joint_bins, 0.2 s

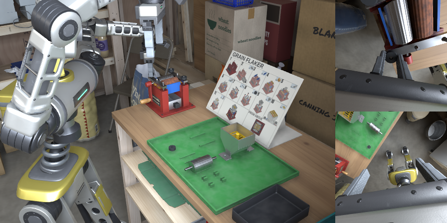R joints 157 -4 -119 61 -19 103 -125, 339 39 506, 0 0 -100, 0 -100 0, 110. L joints 62 120 -78 89 -76 78 -23, 163 654 165, 0 0 -100, 16 -99 0, 26. Torso joints 450. Base. Camera 564 -904 817, -18 86 -48, 98 18 -5

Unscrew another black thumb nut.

128 128 128 128 128 128 128 255 117 128 132 127 134 124 217 0 128 128 128 128
